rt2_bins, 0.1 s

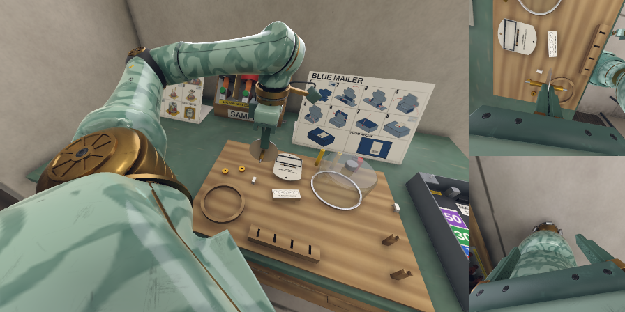R 167 -253 440, -1 0 -100, -63 -78 0, 110. L 366 329 1075, 1 -1 -100, -77 -64 0, 0. Base. Head 58 44. Camera 113 70 1369, 38 61 -69, 85 -52 0

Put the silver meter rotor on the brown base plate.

0 128 128 128 128 128 128 0 114 149 128 128 128 128 254 128 128 128 128 128
